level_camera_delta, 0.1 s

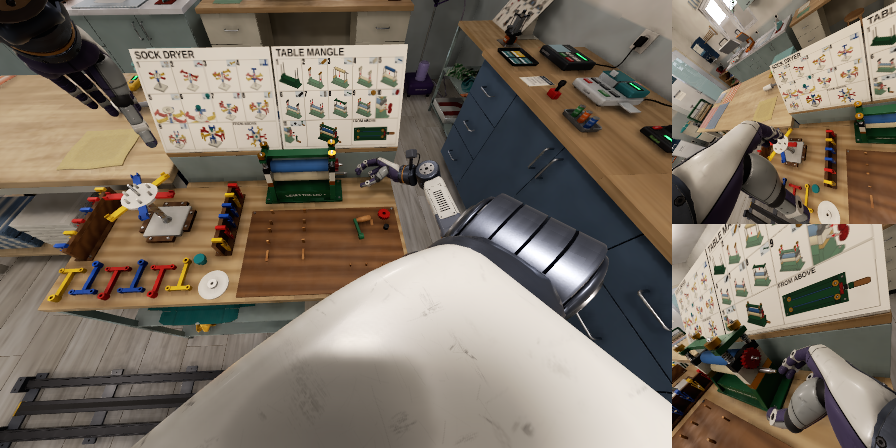R 90 581 570, -87 46 -16, -17 3 98, 51, tips 15 14 125, 23 79 125, 7 80 125, -10 40 66, -22 39 59. L -317 214 334, 0 100 0, 63 0 -78, 96, tips 15 12 123, 21 -106 124, 4 -106 125, -13 -107 122, -28 -104 102. Base. Head -39 57. Camera 691, 0 84 54, 100 0 0

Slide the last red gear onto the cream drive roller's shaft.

R513509487507494483500t500500500m500501500r500500500l500500500 L500500500 B500500500 E500500
